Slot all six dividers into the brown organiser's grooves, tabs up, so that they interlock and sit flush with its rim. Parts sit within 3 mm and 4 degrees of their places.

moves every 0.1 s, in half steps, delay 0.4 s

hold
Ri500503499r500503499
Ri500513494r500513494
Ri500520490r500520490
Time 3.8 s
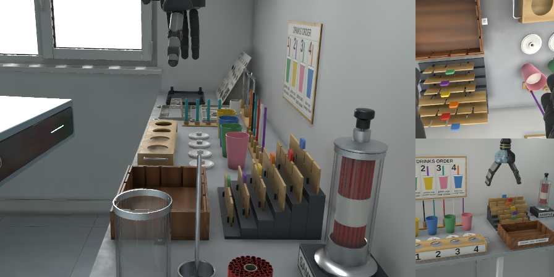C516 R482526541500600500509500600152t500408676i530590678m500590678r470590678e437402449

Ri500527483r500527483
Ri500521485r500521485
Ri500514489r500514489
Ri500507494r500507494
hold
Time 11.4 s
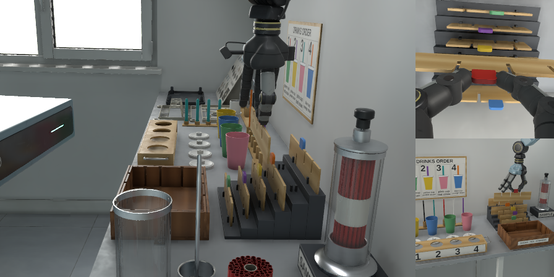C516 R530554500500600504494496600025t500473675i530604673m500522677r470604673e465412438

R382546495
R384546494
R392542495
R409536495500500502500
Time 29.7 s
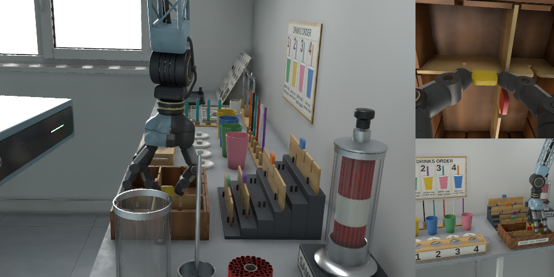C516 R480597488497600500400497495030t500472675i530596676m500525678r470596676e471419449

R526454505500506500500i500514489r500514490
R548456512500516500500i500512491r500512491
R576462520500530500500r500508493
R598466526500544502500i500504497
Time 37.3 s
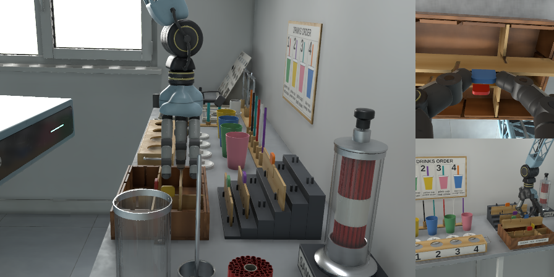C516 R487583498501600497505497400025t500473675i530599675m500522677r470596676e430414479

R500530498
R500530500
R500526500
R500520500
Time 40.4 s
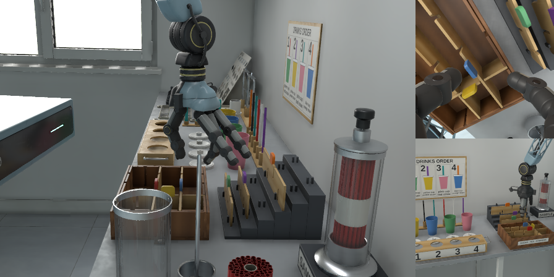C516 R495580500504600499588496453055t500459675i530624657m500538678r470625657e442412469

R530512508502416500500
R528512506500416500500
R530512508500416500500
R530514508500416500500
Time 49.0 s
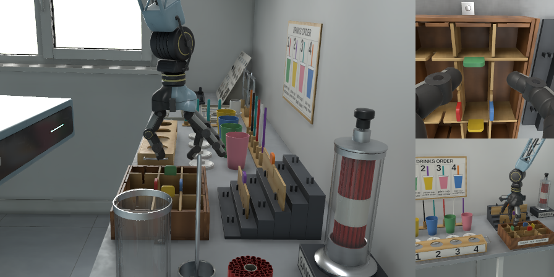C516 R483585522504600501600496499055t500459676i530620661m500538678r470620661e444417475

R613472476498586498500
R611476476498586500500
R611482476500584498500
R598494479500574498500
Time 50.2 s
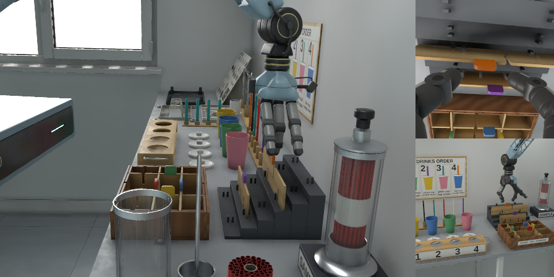C516 R542574510500600496507496400056t500459676i530625657m500539678r470624657e459431483

R498520500t500505500m500495500
R498528498t500509500m500491500
R500528498t500511500m500489500
R500520500t500512500m500489500
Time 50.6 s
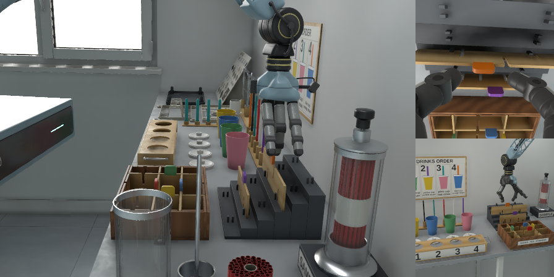C516 R543575509501600496505496400056t500459676i530625657m500539678r470624657e459431483

R500512500t500512500m500489500
Rt500502499m500496499
R500500498t500506497i500496504m500487495r500498502
R500490500t500513494i500493506m500477490r500494505
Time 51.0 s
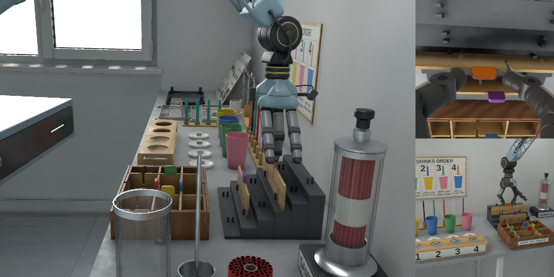C516 R543580509501600496505496400040t500467676i530625657m500531678r470624657e461433485

R500472500t500518493i500493506m500472488r500491508
R498448500i500492506r500492507
R498434498t500518494i500492506r500492506
R493446497500498502500i500492506r500493505
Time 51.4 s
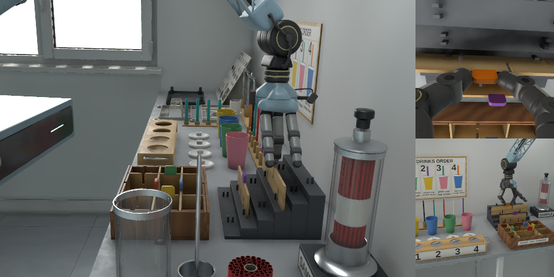C516 R543581509501600496505496400028t500473676i530624657m500524678r470624658e461434485

R485468497500492502500i500492505r500495503
R471486496500480500500i500492505r500499501
R454494494500464500500
R436498489500444500500i500493504
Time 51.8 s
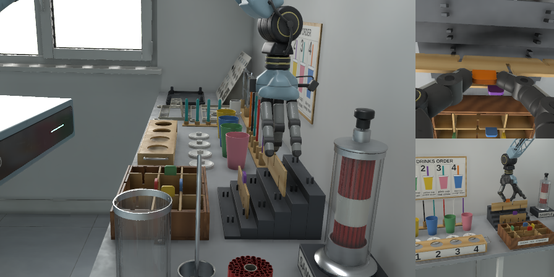C516 R542572510501600496505496400025t500474675i530614665m500523677r470614666e458429482

R428500487500428500500
R424500488498418500500
R422498488498414500500i500497501
R424500488500412502500
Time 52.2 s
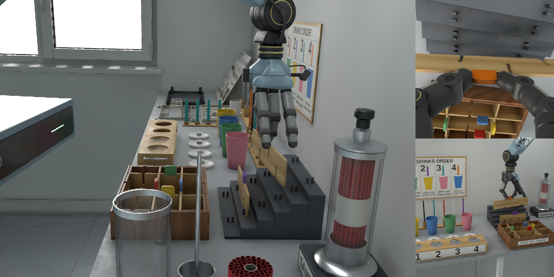C516 R536567509501600496521496402025t500474675i530605672m500523677r470605672e454424478

R423500486500410502500i500497501
R423498486500410500500i500496501r500501499
R422498488500412500500
R424498488498412502500
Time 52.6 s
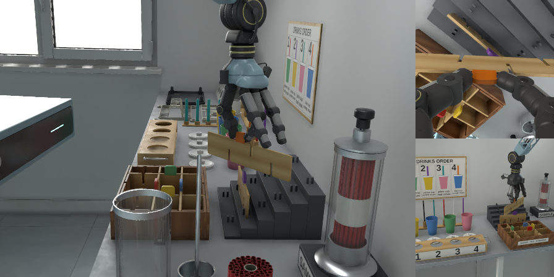C516 R520568506504600497572495431025t500474675i530599675m500523677r470607671e448415469

R424500488498410502500
R424500488500410502500
R423498486500412502500
R423498486500412502500
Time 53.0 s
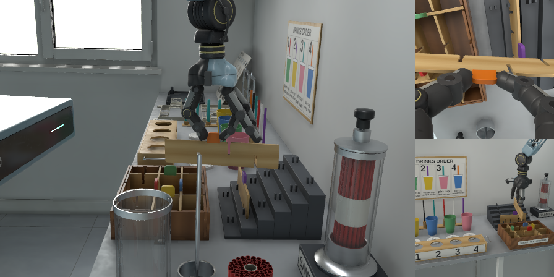C516 R503567503505600500599495491025t500474675i530595676m500523677r470604673e444408458

R424502488500412502500
R426510487500412502500
R428518489500414500500
R436532489500424500500
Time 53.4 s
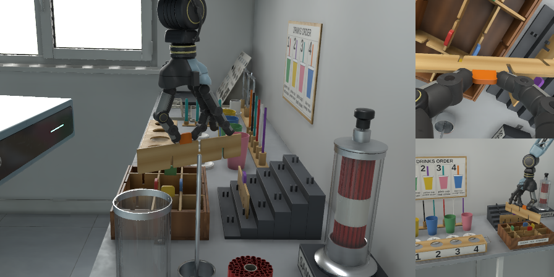C516 R487567500504600503583495556025t500474675i530594676m500523677r470603674e441403449

R447542493498438502500
R464538495498456502500
R479526496500474502500
R489512496
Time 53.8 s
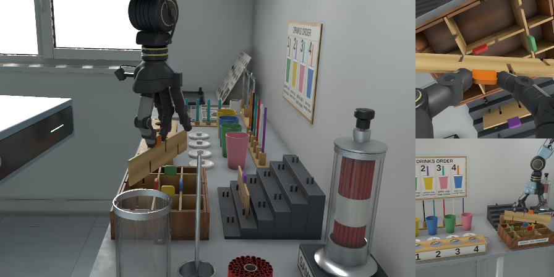C516 R471569498502600504531495595025t500474675i530594676m500523677r470603674e439401443

R498502498500498500500
hold
hold
R500506500498500502500
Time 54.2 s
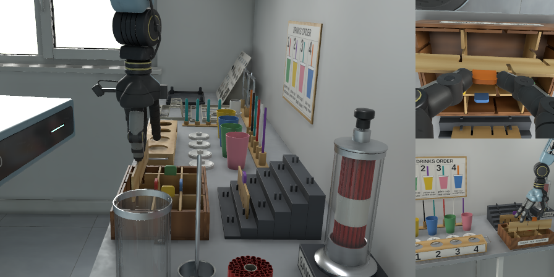C516 R462577496500600504496496600025t500474675i530594676m500523677r470603674e444404447

R500512502497502503500
R500514502e502508520
R498510500
R498508500
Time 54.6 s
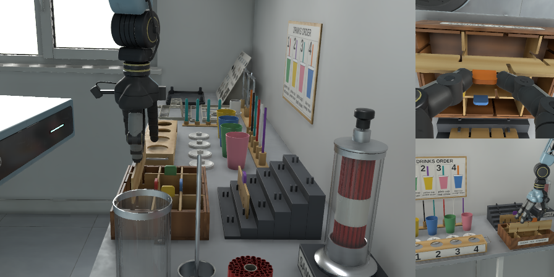C516 R461577496500600504494496600025t500474675i530594676m500523677r470603674e444404447

R502508500
R500510500
R498512500
R500514498
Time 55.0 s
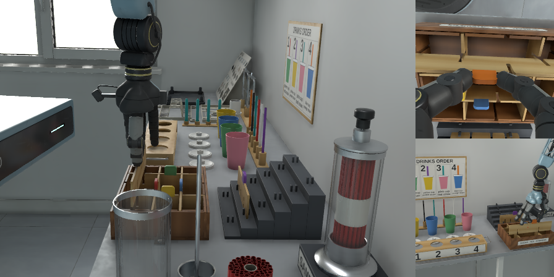C516 R461580497498600502495498600025t500474675i530594676m500523677r470603674e445406450

R502518500
R500524500
R500528500
R500530500
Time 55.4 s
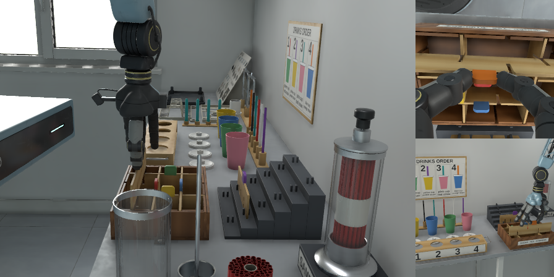C516 R461582497498600502495498600025t500474675i530594676m500523677r470603674e446407452

R500530500
R498530498
R500526498
R500520500
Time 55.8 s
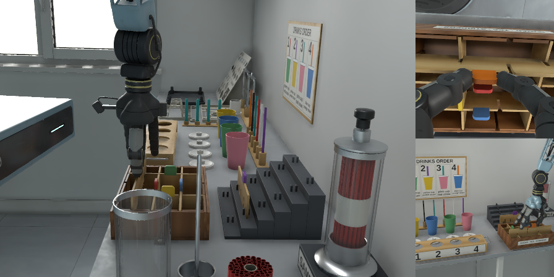C516 R461588497498600502495498600025t500474675i530594676m500523677r470603674e449410457

R500514500
hold
R500502498
hold
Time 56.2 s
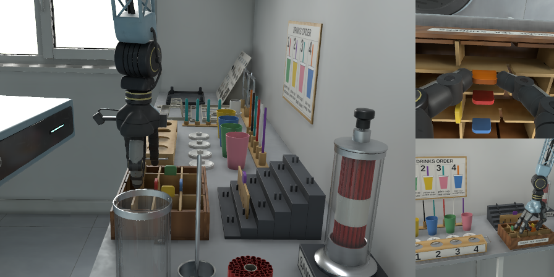C516 R461594497498600502495498600025t500474675i530594676m500523677r470603674e452414463

hold
R500500500t500513496m500480493r500504498
R500502500t500505499m500493498r500501499
Rt500499500m500501500r500499500
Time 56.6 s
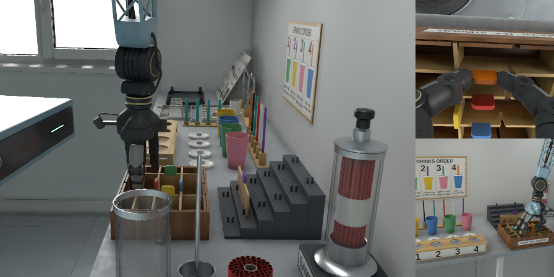C516 R462596497498600502495498600025t500474675i530594676m500523677r470603674e452415465

R500502500r500499501
R500500500t500499500r500496502
R500496500m500500499
R500490500t500497500i500504498m500503500r500503498
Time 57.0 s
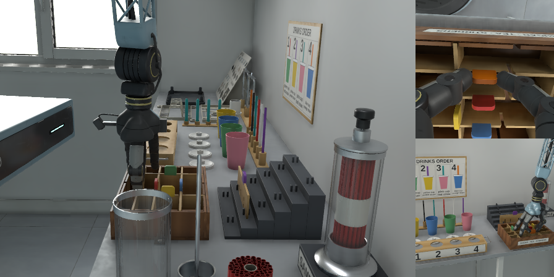C516 R461596497498600502495498600027t500473675i530594676m500524677r470604673e453416466

R502482500t500492500i500512494m500508500r500512493
R510468500t500488500i500516491m500511501r500516489
R527454500t500489500i500520488m500511500r500513491
R549450502t500493500i500517489m500507500r500506495
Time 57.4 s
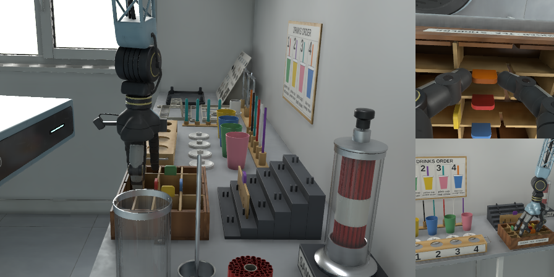C516 R462596497498600502495498600030t500472675i530594676m500526677r470600675e452415465

R574452502500498500500i500513491m500503500r500505496
R599464505i500507494r500507494
R616476508502500500500r500508493
R624488508i500501499
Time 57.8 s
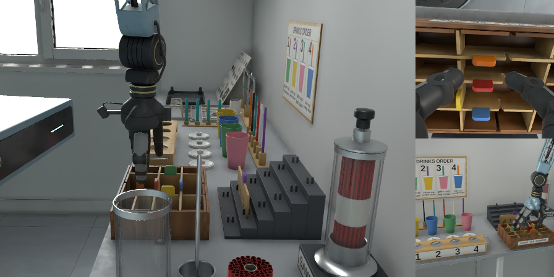C516 R465588497499600502495498600052t500461676i530614665m500537678r470614666e451411458

R624496506i500503497
R624500506502500498500i500503497
R620504507i500505496
R606510506
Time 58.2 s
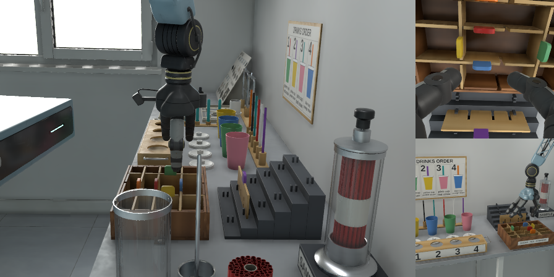C516 R487581499499600503494497600056t500459675i530620661m500539678r470622659e458411447

R585516504
R558516504
R535512503
R516506501
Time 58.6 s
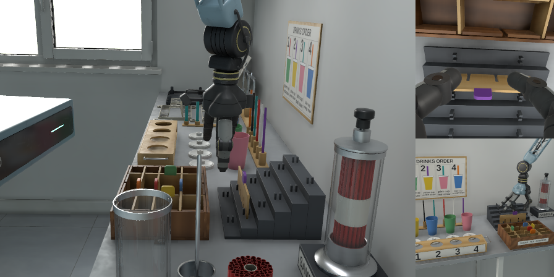C516 R514581500499600504494496600056t500459675i530621660m500539678r470624657e471418443

R504502499502500498500
hold
hold
hold
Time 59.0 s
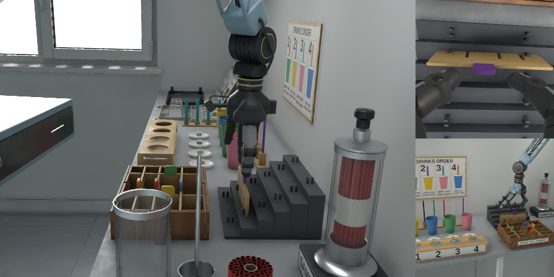C516 R525585501499600504494496600056t500459675i530623658m500539678r470624657e480424443

hold
R500498500
Ri500501499
R500506500t500504500m500496500
R500516500t500507500m500493500
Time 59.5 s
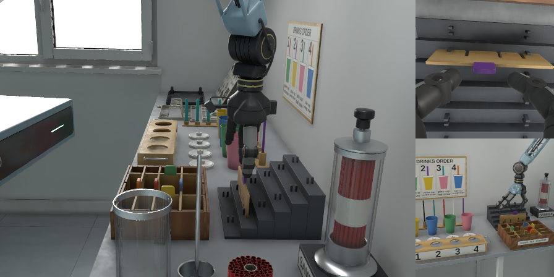C516 R525585501500600504494496600056t500459675i530623658m500539678r470624657e480424443

R500524500t500510500i500502498m500490500
R500530500t500511500m500489500
R500524500t500511500m500489500
R500514500t500511500m500490500
R498506500t500503500i500502498m500495499r500499501
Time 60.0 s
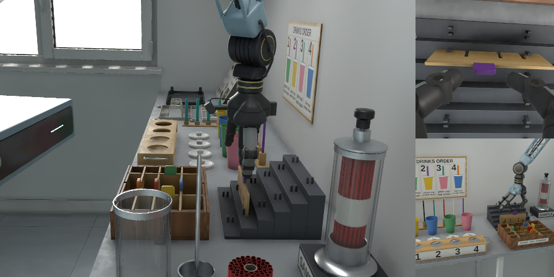C516 R525586501500600504494496600050t500462676i530622659m500535678r470624657e480425444

Rt500508497i500499501m500485494r500494505
R500496500t500515494i500496504m500474489r500493506
R500488500t500517493i500493506m500472488r500492506
R500472500t500519493i500491506m500471488r500492506
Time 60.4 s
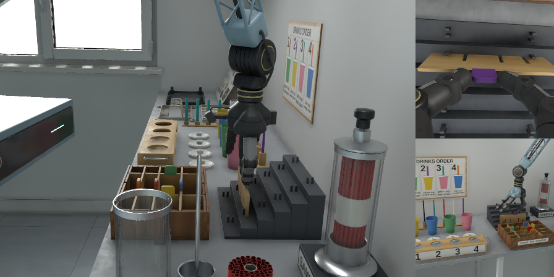C516 R525591501500600504494496600028t500473676i530622659m500525678r470624657e483428445

R500456500i500492506r500492506
R498448500500494500500i500492505r500492505
R496448499500486500500i500492505r500492505
R484454501500470500500r500492505
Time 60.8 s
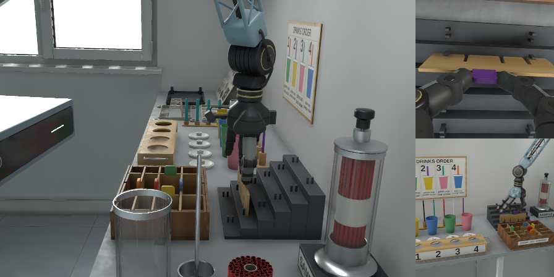C516 R525590501500600504494496600025t500474675i530617663m500523677r470618663e482427445

R466462503500452500500i500494503r500492505
R444472508498436500500i500495503r500492504
R424482510498422500500i500495503r500494503
R411486513500416500500
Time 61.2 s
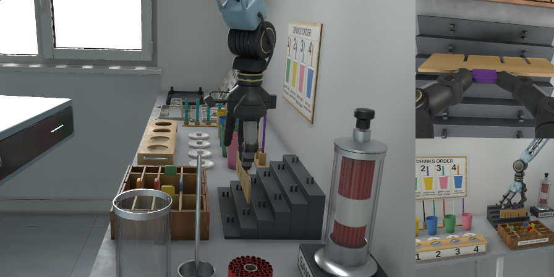C516 R525580501500600504489496599025t500474675i530607670m500523677r470608669e478422441

R403488513500414502500i500498501r500496502
R401494513498414502500
R401506515498414500500
R411516513500422500500
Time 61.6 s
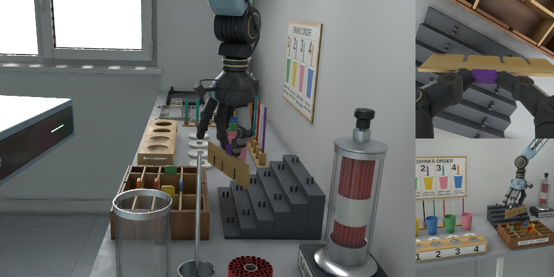C516 R514574503499600503446497584025t500474675i530601674m500523677r470598675e474418436

R422522511500434502500
R444522508500452502500
R464516506500470502500
R482508502500486502500
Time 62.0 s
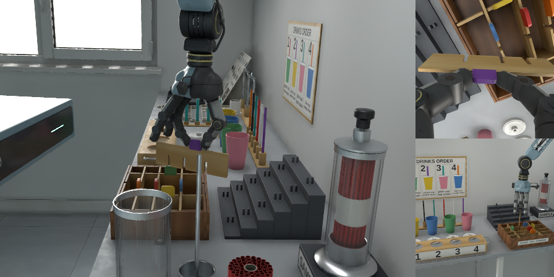C516 R492573505497600501406497534025t500474675i530598675m500523677r470595676e471415434

hold
hold
hold
R500506500500500498500
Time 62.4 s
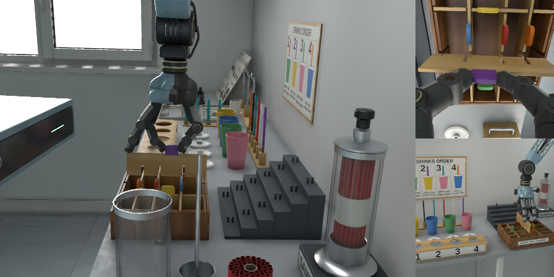C516 R480577507497600500400497496025t500474675i530599675m500523677r470595677e472417436

R500512500
R498512500500500498500
R500510500
R500510500
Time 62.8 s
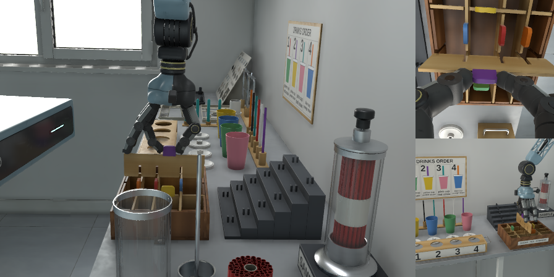C516 R479577507496600500400496494025t500474675i530599675m500523677r470595677e473417436

R500510500
R500510500
R500510498
R500514500
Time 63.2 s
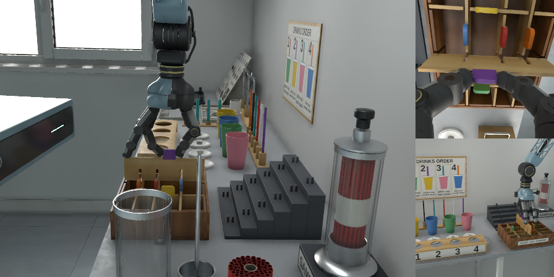C516 R479580507498600500400498494025t500474675i530599675m500523677r470595677e473418439

R500520500
R500524500
R500526500
R500530498
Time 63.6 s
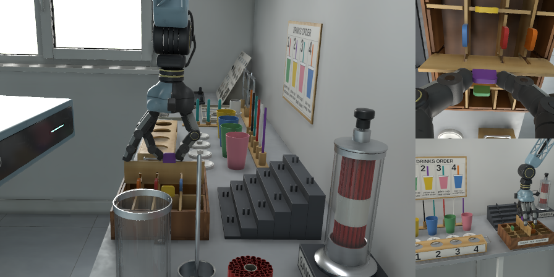C516 R479582507498600500400498494025t500474675i530599675m500523677r470595677e474419440

R500532500
R500530500
R500526500
R498520498
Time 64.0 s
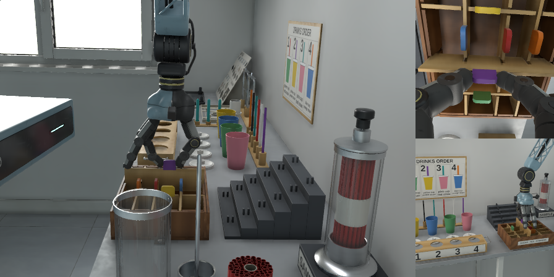C516 R479587507498600500400498494025t500474675i530599675m500523677r470595677e476422443

R498514500
hold
hold
hold
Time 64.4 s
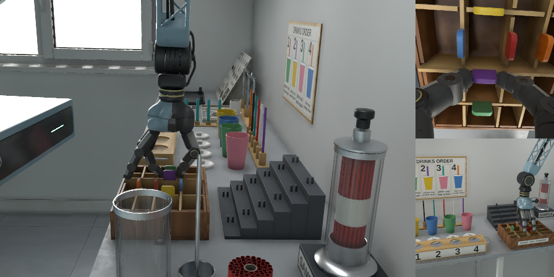C516 R479594507497600500400497494025t500474675i530599675m500523677r470595677e479426448

R500502498t500514495i500499500m500478492
Rt500505499i500499500m500492498
R500502500t500499500i500501500m500500501
R500502500i500501500m500501500
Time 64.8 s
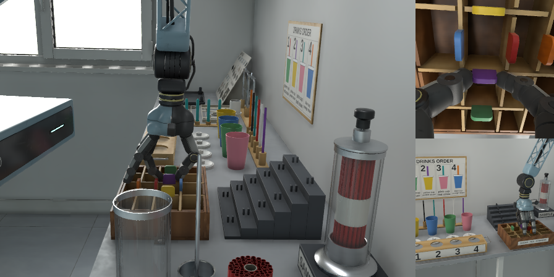C516 R479596507498600500400498494025t500474675i530599675m500523677r470595677e479426450

R500500500t500499500
R500496500t500499500m500500499
R500490500t500497500m500502499
R500482500t500492500i500508495m500507500r500510495
R500468498t500490500i500514491m500511500r500517491
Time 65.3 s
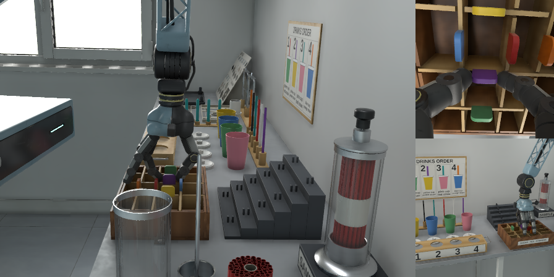C516 R479596507498600500400498494029t500473676i530599675m500525678r470595677e480427450

R500452498t500488500i500515490m500512500r500521487
R500436500t500489500i500516489m500511500r500518487
R500426500i500513490r500512491
R500422500r500508493
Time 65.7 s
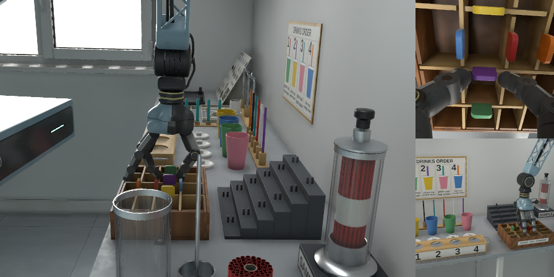C516 R479594507498600500400498494035t500469676i530600674m500528678r470597676e479426448

R500422500i500503497
R500432500i500505496r500502498
R500444500r500503497e464472475
R500462500i500504496r500503497e475482487
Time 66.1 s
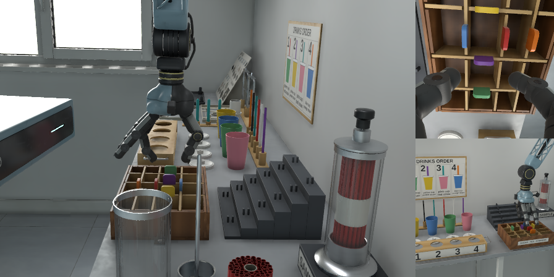C516 R479581507498600500400498494060t500457676i530621660m500541678r470620661e474418440

R500478500i500501499r500505496e488490490
R502490500r500503497e497498497
hold
Rr500505496
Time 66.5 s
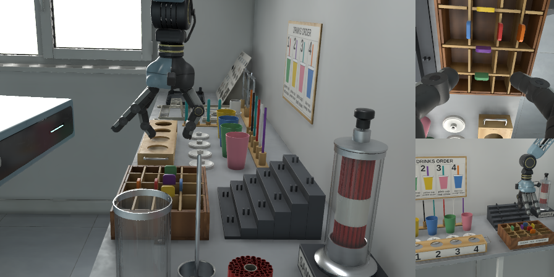C516 R479567507498600500400498494063t500456676i530624658m500542678r470621661e465411431

Rr500505496
R500500500
Rr500503497
hold
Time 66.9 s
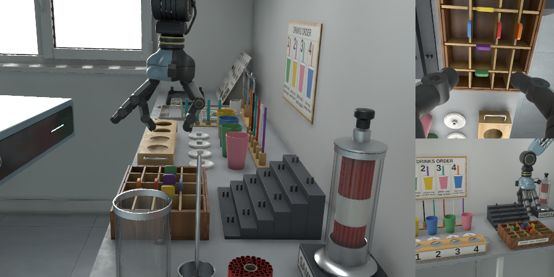C516 R479563507498600500400498494063t500455676i530625657m500542678r470619662e464410430

hold
hold
hold
hold
